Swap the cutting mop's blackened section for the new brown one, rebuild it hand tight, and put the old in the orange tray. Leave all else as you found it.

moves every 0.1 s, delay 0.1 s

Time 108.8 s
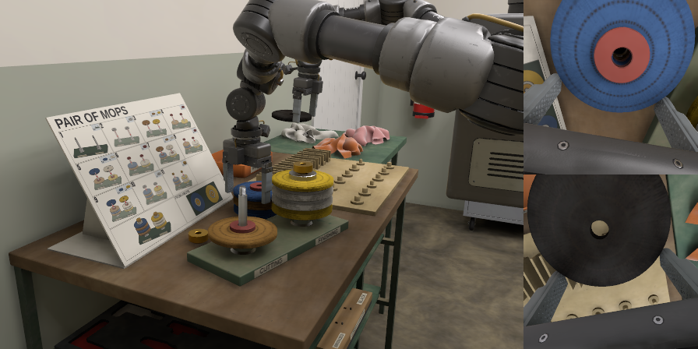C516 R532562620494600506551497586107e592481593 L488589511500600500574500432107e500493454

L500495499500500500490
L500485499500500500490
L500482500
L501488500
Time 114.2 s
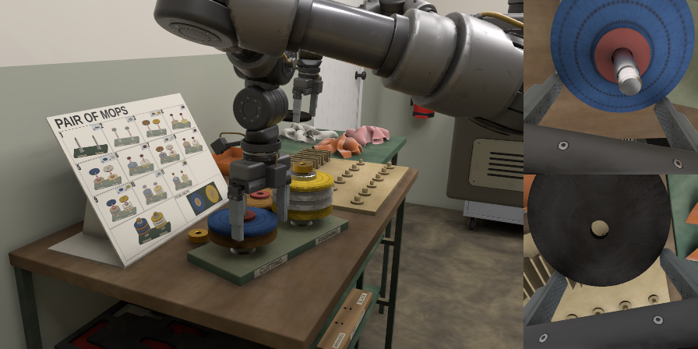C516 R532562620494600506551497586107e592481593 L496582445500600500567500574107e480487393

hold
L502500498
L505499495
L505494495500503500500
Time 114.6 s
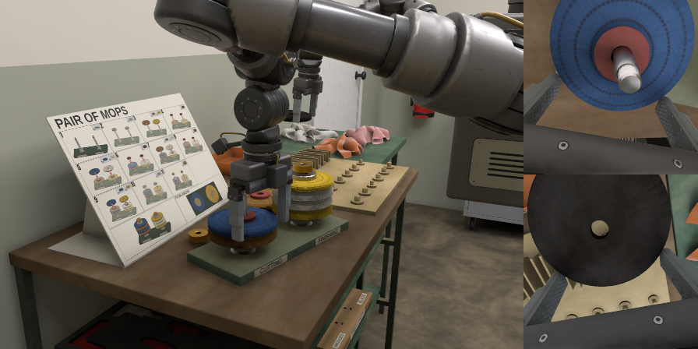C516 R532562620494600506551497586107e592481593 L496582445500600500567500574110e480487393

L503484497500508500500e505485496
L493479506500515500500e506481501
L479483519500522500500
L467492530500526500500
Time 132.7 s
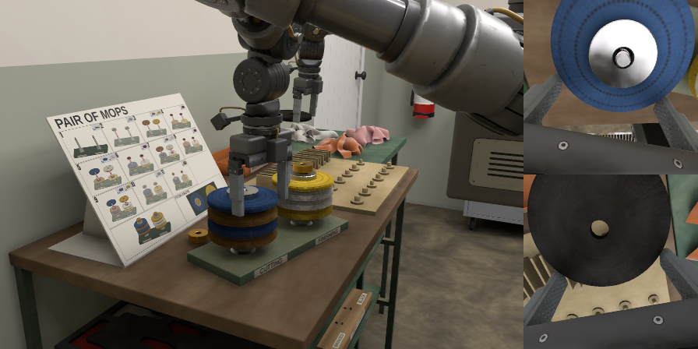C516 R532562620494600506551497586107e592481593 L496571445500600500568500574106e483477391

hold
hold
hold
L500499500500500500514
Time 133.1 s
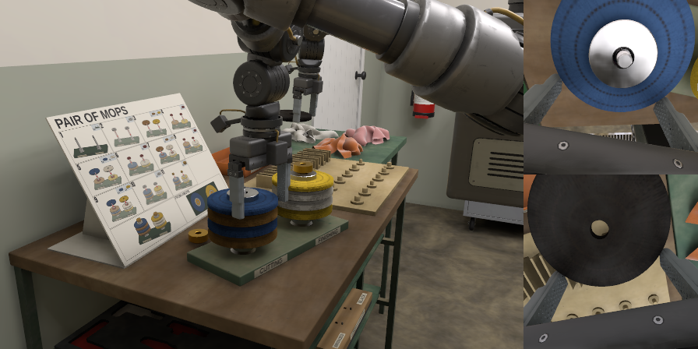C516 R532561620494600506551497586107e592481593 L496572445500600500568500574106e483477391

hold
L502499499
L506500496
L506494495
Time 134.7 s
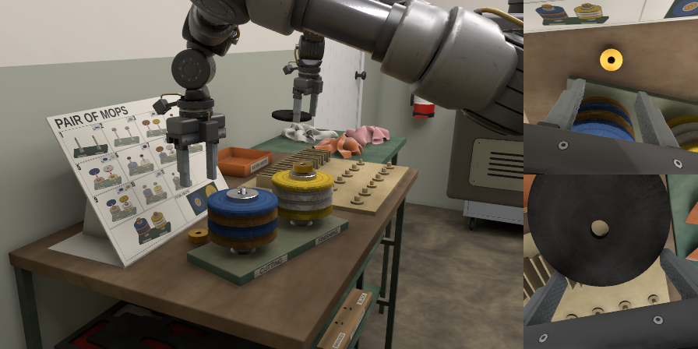C516 R532562620494600506551498586107e592481593 L465570473500600499568500574058e485479417

L500544498e493526504
L500530499e496517502
L501514500
hold
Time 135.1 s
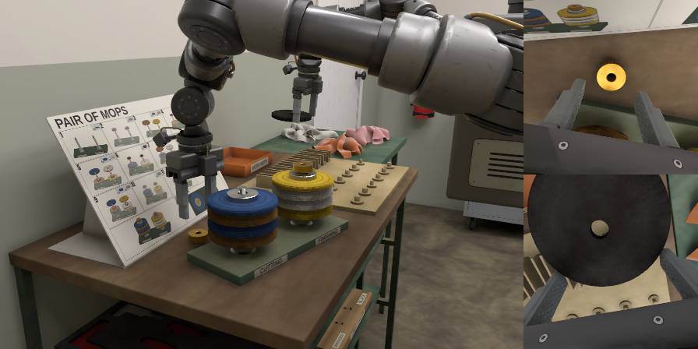C516 R532561620494600506551497586107e592481593 L464585473500600500568500574058e483489420

hold
hold
hold
hold
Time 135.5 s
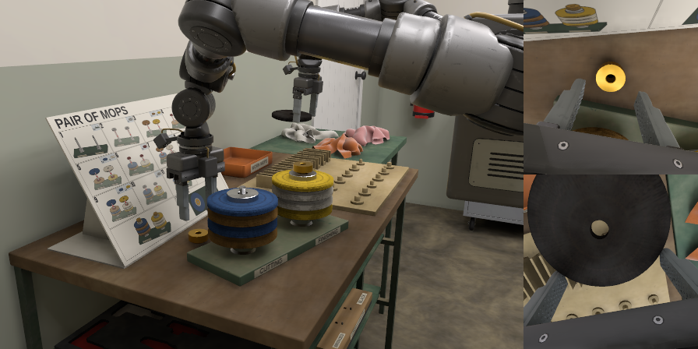C516 R532561620494600506551497586107e592481593 L464585473500600500568500574058e483490420

L500509500
L500517500
L500525499
L500526499
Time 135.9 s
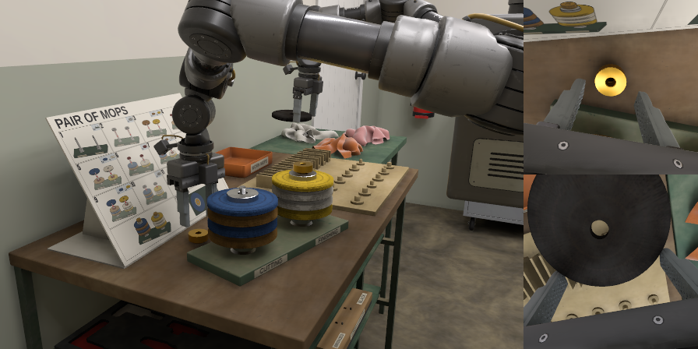C516 R532561620494600506551497586107e592481593 L464590473500600500568500574058e482492420

L501524499
L500519500
L500511500
hold
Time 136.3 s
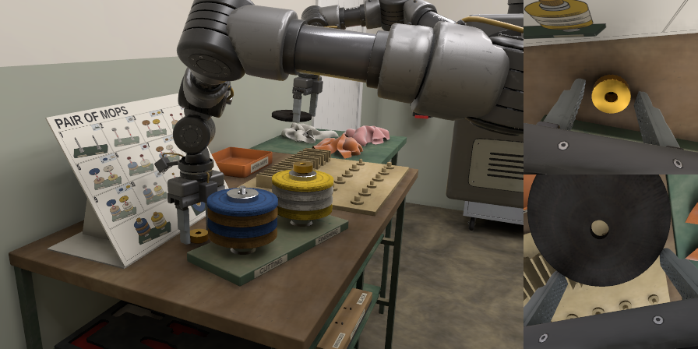C516 R532561620494600506551497586107e592481593 L464598473500600500568500574058e481498421

hold
hold
L500499500500500500460
L500499500500500500460
L500500500500500500460
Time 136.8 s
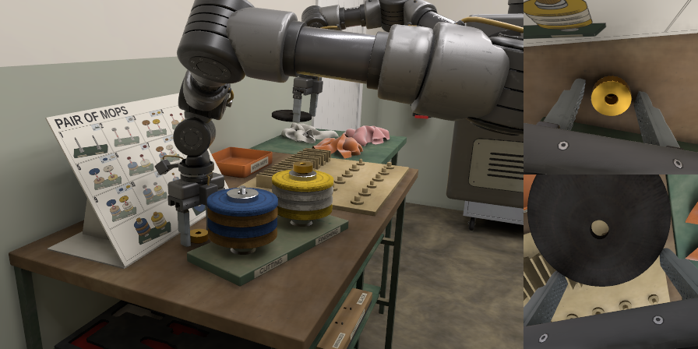C516 R532561620494600506551497586107e592481593 L464599473500600500568500574057e481499421

L500500499500500500460
L500500499500500500490
L500500499500500500490
L500495499500500500490
L500485500
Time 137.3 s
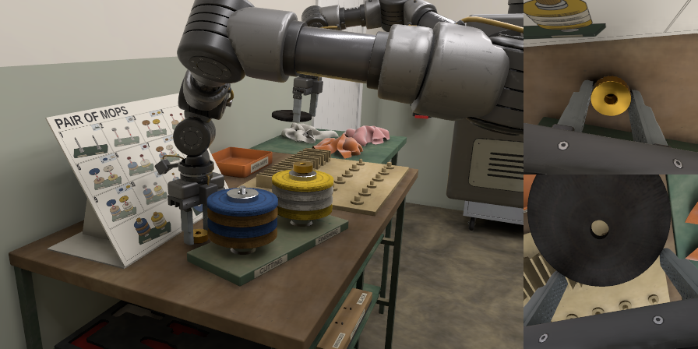C516 R532562620494600506551497586107e592481593 L464599473500600500568500574041e481499421

L500482500
L501488500
hold
L500499500
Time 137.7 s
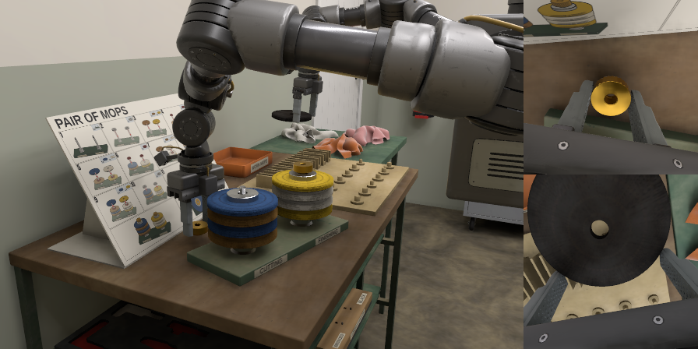C516 R532561620494600506551497586107e592481593 L464594473500600500568500574041e482496420

hold
hold
hold
L501487500500484500500
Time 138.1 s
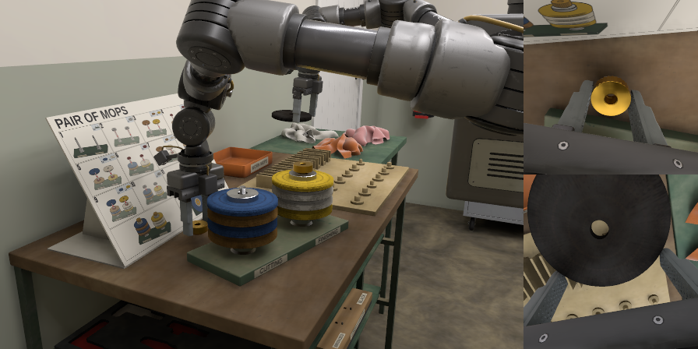C516 R532562620494600506551497586107e592481593 L464594473500600500568500574041e482496421

L500475500500467500500
L500465500501454500500
L501465499500450500500e501486492
L502465498500448500500e503481495
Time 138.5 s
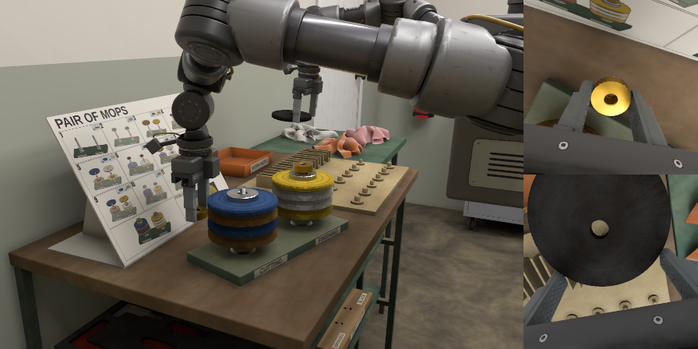C516 R532562620494600506551497586107e592481593 L464584473500600500528500596041e481493418

L503467498500448500500e505477496
L504470497500448500500e506476496
L505473496500448499500e506477496
L506476495500448499500e505480494
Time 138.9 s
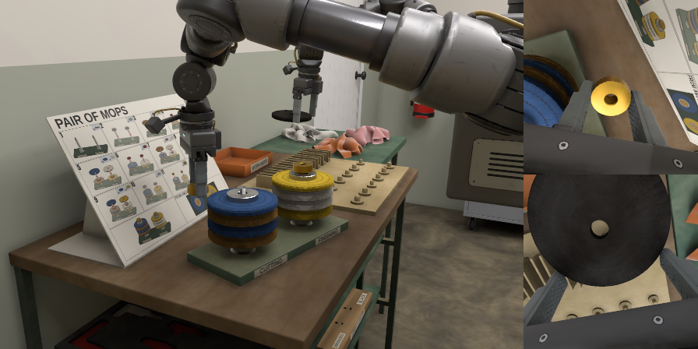C516 R532562620494600506551497586107e592481593 L465572472500600500458500591041e483485416

L507477494500449500500e506480493
L511477491500450500500e506479490
L515477487500451500500e506478485
L520481483500450499500e504483480
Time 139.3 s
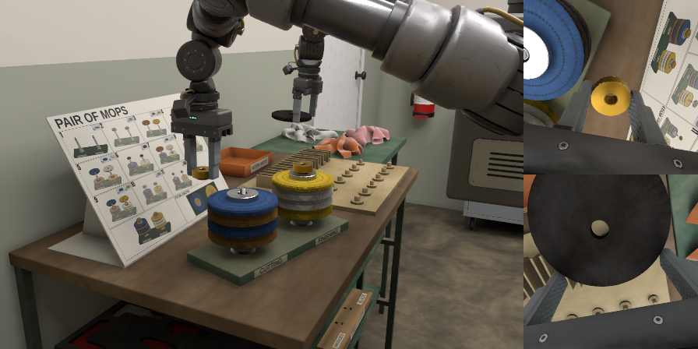C516 R532562620495600506551497586107e592481593 L469563469500600500410500543041e485477413

L524488480500449499500e503487478
L526496479500448499500e501493476
L526500479500448500500e498499477
L524503481500448500500e500497481
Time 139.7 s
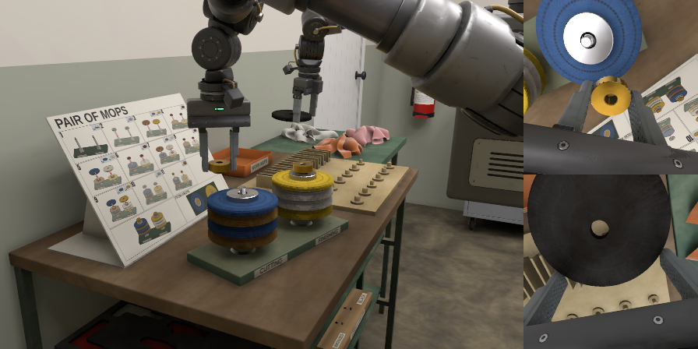C516 R532561620494600506551497586106e592481593 L478559461500600500403500474041e486471404

L521503482500450499500e501496484
L519504485500461499500e500499486
L517505486500475499500e499502488
L511504491500488500500e499503493
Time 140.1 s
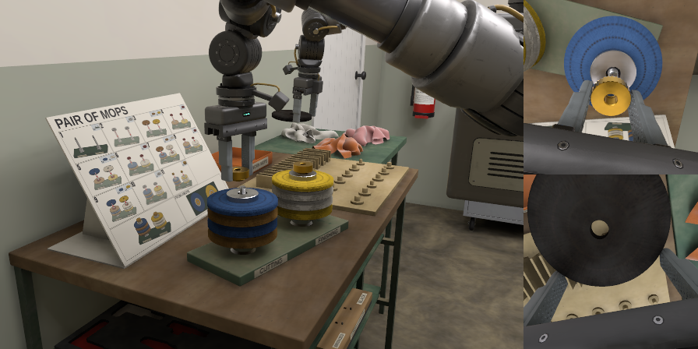C516 R532561620494600506551497586106e592481593 L486561455500600500435500424041e486471397

hold
hold
hold
hold
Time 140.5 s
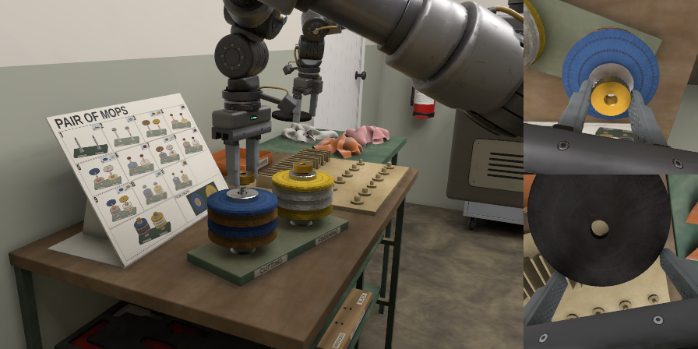C516 R532561620494600506551497586106e592481593 L488561453500600500440500420041e486472395

L500501500
L500503500
L500505500
L500505500
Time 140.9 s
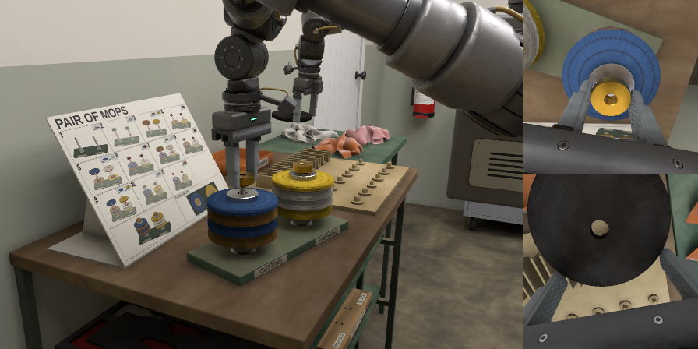C516 R532561620494600506551497586106e592481593 L488562453500600500440500420041e485472395

L500506500
L501505500500501500500
L501504500500505500500
L501502500500512500500
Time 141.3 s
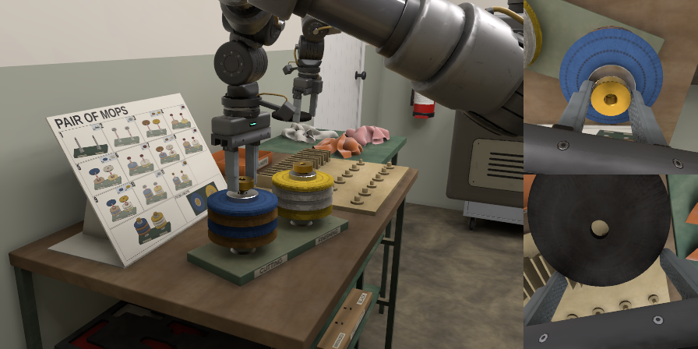C516 R532561620494600506551497586106e592481593 L488564453500600500439500420041e485473395

L501502500500529500500
L501502500500547500500e502496502
L501502500500558500500
L501502500500560500500
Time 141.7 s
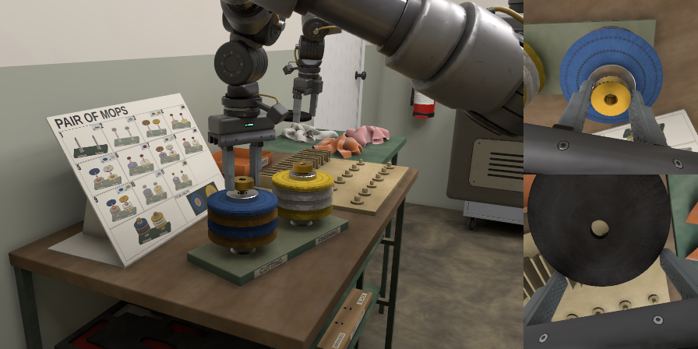C516 R532561620494600506551497586106e592481593 L488564453500600500411500455041e485473396

L501502500500560500500e503494503
L501502500500560500500
L501502500500561500500
L501502500500560500500
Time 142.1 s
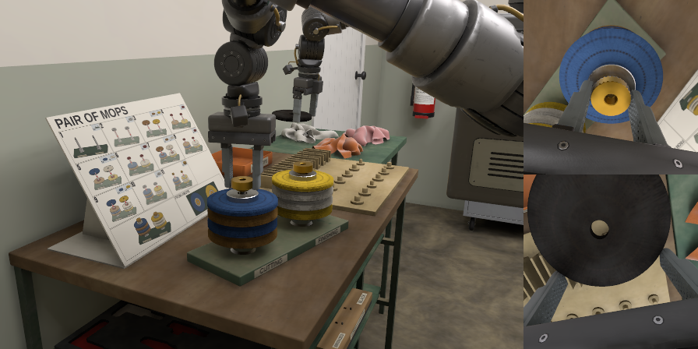C516 R532561620494600506551497586106e592481593 L488564453500600500406500534041e486470396

L500502500500561500500e503494503
L500502500500561500500
L500502500500560500500
L500502500500560500500e503495503
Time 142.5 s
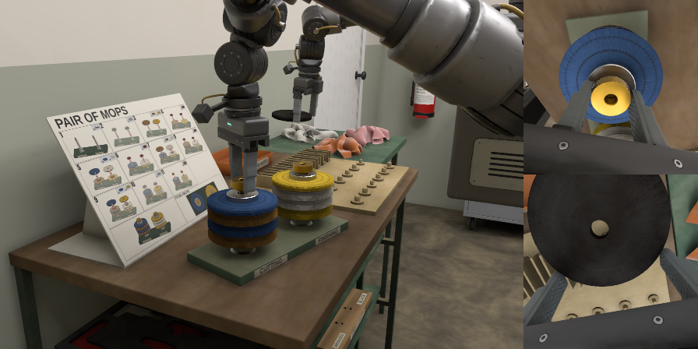C516 R532561620494600506551497586106e592481593 L488564453500600500461500592041e487468397

L500502500500561500500
L500502500500561500500
L500502500500561500500e503495503
L500501500500560500500
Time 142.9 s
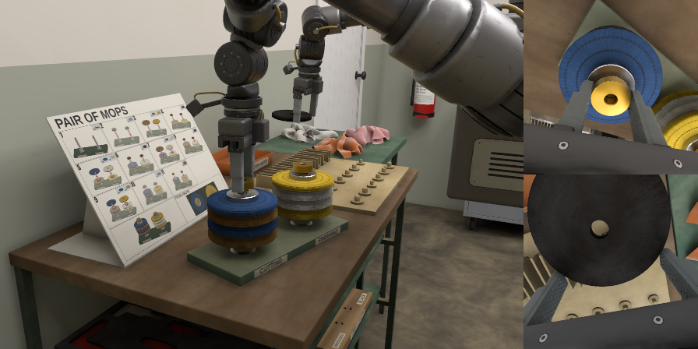C516 R532561620494600506551497586106e592481593 L488564453500600500541500591041e488466398

L500501501500560500500
L500501501500561500500e498504499
L500501501500561500500
L500501501500560500500
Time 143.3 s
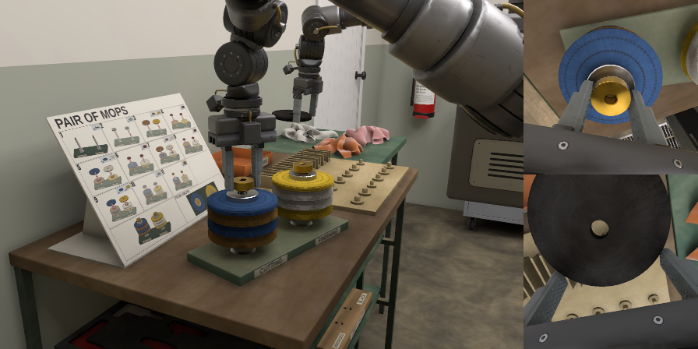C516 R532561620494600506551497586106e592481593 L488564453500600500595500532041e489465398

L501501501500560500500
L501501501500560500500
L501501501500561500500e498502500
L501501501500560500500
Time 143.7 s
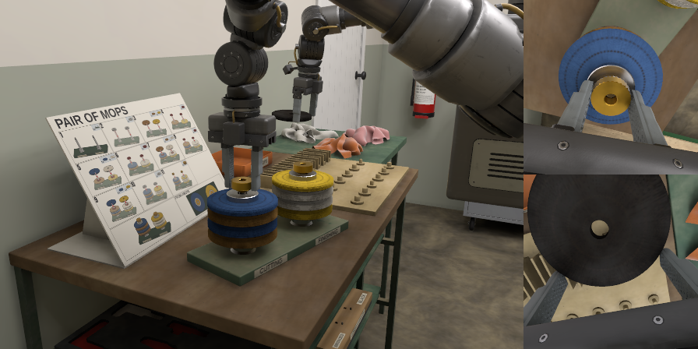C516 R532561620494600506551497586106e592481593 L488565453500600500588500453041e489465398

L501501501500560500500
L501501501500561500500
L501501501500561500500e503495503
L501501501500557500500
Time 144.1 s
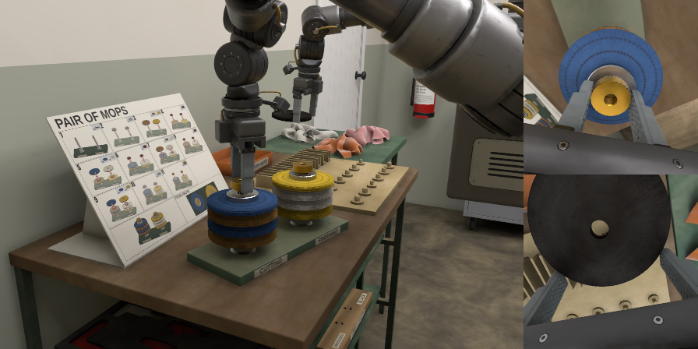C516 R532561620494600506551497586106e592481593 L488565453500600500525500403041e489465398

L501501500500537500500
L501501500500516500500
hold
hold
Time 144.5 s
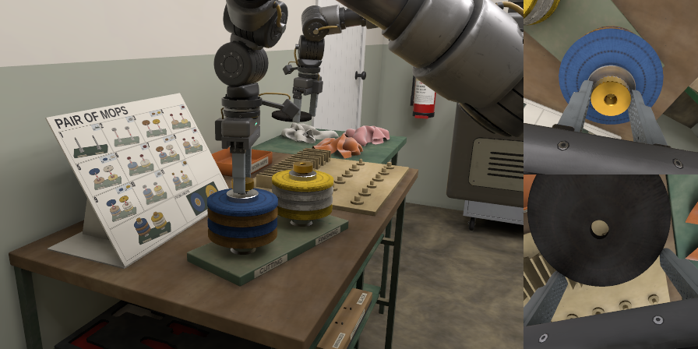C516 R532561620494600506551497586106e592481593 L487565453500600500483500402041e490464399

L501501500500496500514
L501501500500488500511
L501501500500470500500
L501500500500453500500e498503499
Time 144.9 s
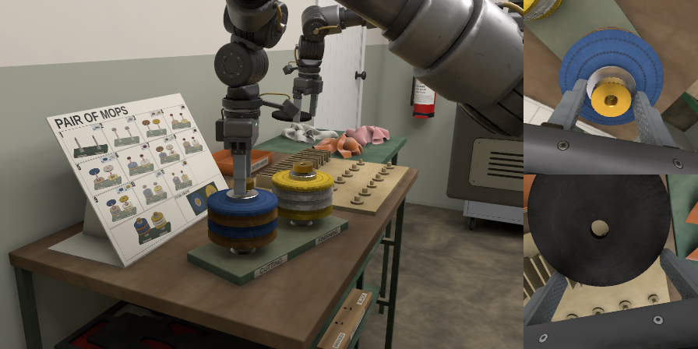C516 R532561620494600506551497586106e592481593 L488565453500600500493500400054e490464399

L500500500500443500500
L500500500500441500500
L500500500500441500500e497505497
L500500500500440500500
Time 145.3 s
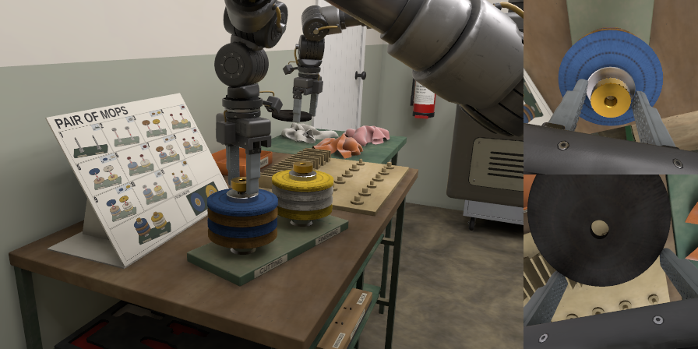C516 R532561620494600506551497586106e592481593 L488565453500600500564500423052e488466398

L500500499500440500500
L500500499500440500500e497505497
L500500500500440500500
L500500500500440500500
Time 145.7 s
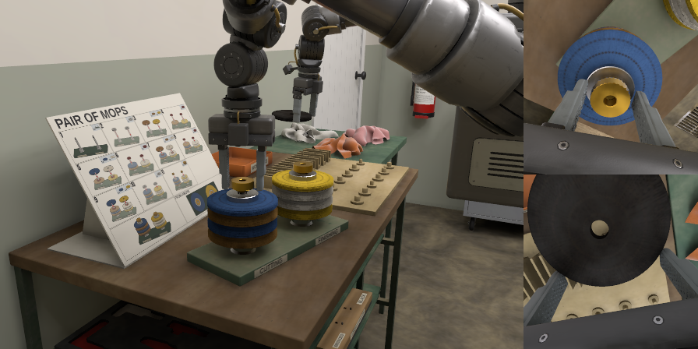C516 R532561620494600506551497586106e592481593 L488565453500600500600500495052e487468397

L500500500500440501500e498505498
L500499500500440501500
L501499500500440500500
L501499500500440500500e497504498
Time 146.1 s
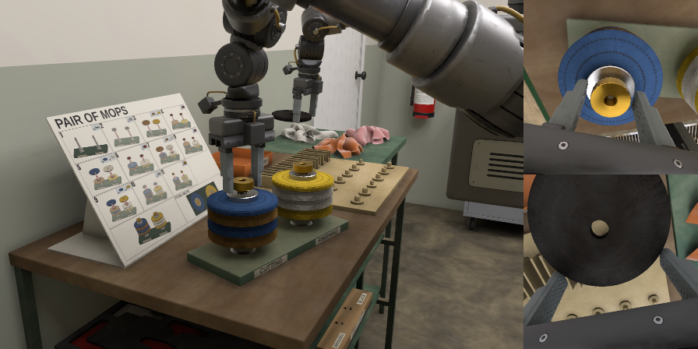C516 R532562620494600506551497586106e592481593 L488565453500600500572500570052e486470397

L500501499500441500500
L500500500500441500500
L500500500500441500500e498505499
L500500500500440500500
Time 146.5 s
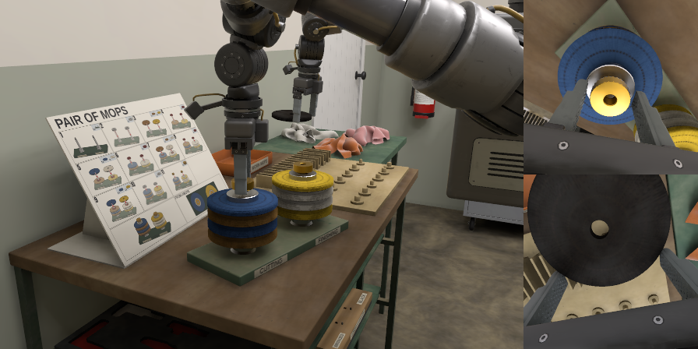C516 R532562620494600506551497586106e592481593 L488565453500600500498500600052e485473396

L500500500500440500500
L501500499500441500500e498504499
L500499499500440500500
L500500500500441500500
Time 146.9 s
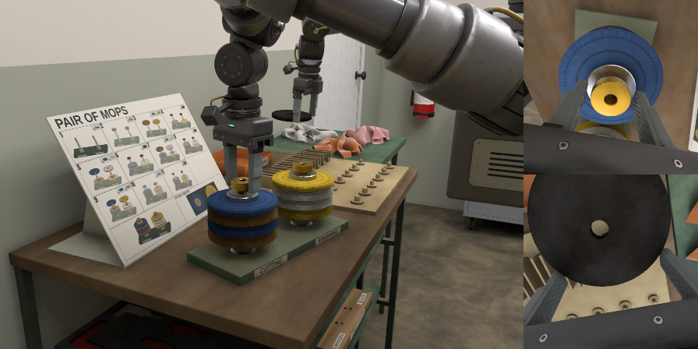C516 R532561620494600506551497586106e592481593 L488565453500600500426500567052e484475395

L500500500500440500500e501498501
L500500500500441500500e503493501
L500499500500440500500
L501499500500440500500e499502500
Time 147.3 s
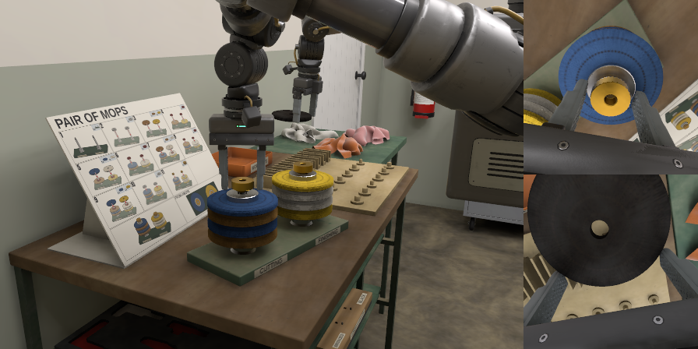C516 R532562620494600506551497586106e592481593 L488565453500600500400500492052e484474396

L500500500500440500500
L500500499500445500460
L500500499500468500460
L500500500500495500460e501498500
